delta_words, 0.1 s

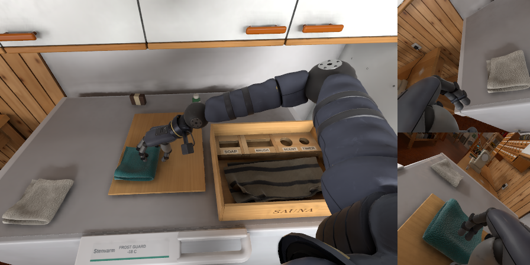R -153 487 370, -22 98 0, -98 -22 -1, 44, tips 15 18 125, 24 76 126, 7 76 125, -10 40 66, -22 40 59. L -532 371 75, 0 100 0, 45 0 -89, 36, tips 15 -22 124, 24 -73 126, 7 -72 125, -10 -40 66, -21 -40 59. Base. Head -27 45. Camera 547, -1 71 71, 100 1 0

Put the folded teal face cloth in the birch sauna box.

R left 2 down 19 away 1 tipleft 1 open 1t500500500i500500500m500500500r500500500l500500500 L near 1 open 1t500500500i500500500m500500500r500500500l499500500 B500500500 E500500
